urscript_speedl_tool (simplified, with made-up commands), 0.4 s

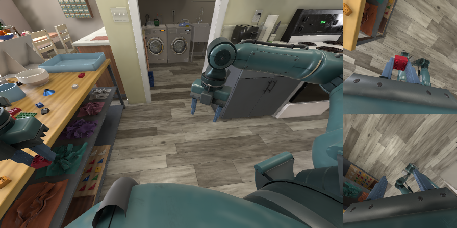R 121 300 312, 0 100 0, 87 0 -49, 73. L -344 298 141, -1 100 0, 93 1 37, 30. Base. Head -20 44. Camera 1298, 0 69 72, 100 0 0

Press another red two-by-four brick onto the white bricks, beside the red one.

right: speedl(in_tool([0.000, 0.000, 0.000, 0.00, 0.00, 0.00]), a=5)
right: rq_move(86)
left: speedl(in_tool([0.000, 0.000, 0.000, 0.00, 0.00, 0.00]), a=5)
left: rq_move(255)
set_base([0.269, -0.149, 0.573])
set_head([0.00, 0.00])
